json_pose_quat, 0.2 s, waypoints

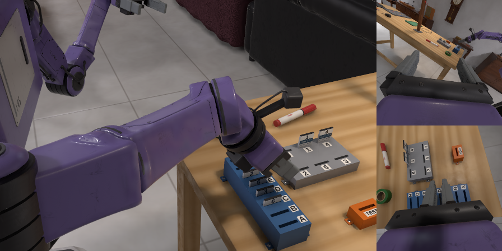R 580 -222 104, 66 14 -74, 21 -98 0, 16. L 409 437 166, 61 -79 -7, -76 -61 22, 94. Camera 330 -683 547, 14 80 -58, 99 -17 1
{"right": {"position": [0.580, -0.222, 0.104], "rotation": [0.038, -0.926, -0.099, -0.361], "gripper": 0.016}, "left": {"position": [0.409, 0.437, 0.166], "rotation": [0.366, 0.688, -0.247, 0.576], "gripper": 0.094}}

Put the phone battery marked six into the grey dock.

{"right": {"position": [0.560, -0.245, 0.077], "rotation": [0.037, -0.928, -0.100, -0.356]}, "left": {"rotation": [0.365, 0.688, -0.246, 0.577]}}
